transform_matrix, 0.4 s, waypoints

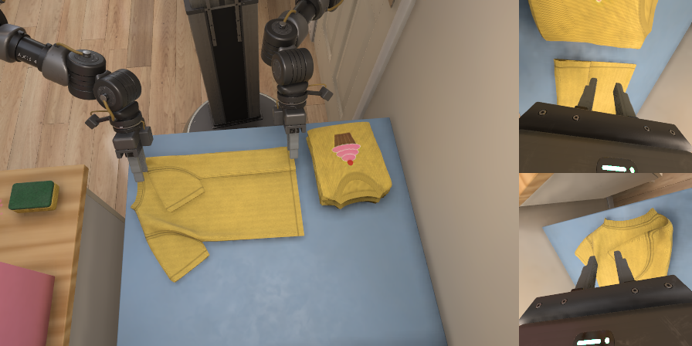R 395 -288 869, 54 -8 -84, -83 11 -55, 32. L 416 87 864, 54 -8 -84, 83 -11 55, 31. Camera 808 -74 1687, -39 7 -92, 22 98 -1
right matrix: -0.139 -0.829 0.541 0.395 -0.990 0.115 -0.078 -0.288 0.002 -0.547 -0.837 0.869; gripper: 0.032
left matrix: 0.133 0.828 0.544 0.416 0.991 -0.109 -0.077 0.087 -0.004 0.549 -0.836 0.864; gripper: 0.031

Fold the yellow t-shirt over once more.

right matrix: -0.135 -0.889 0.438 0.443 -0.991 0.119 -0.065 -0.281 0.006 -0.443 -0.896 0.878
left matrix: 0.134 0.884 0.448 0.453 0.991 -0.118 -0.062 0.082 -0.002 0.452 -0.892 0.876; gripper: 0.034
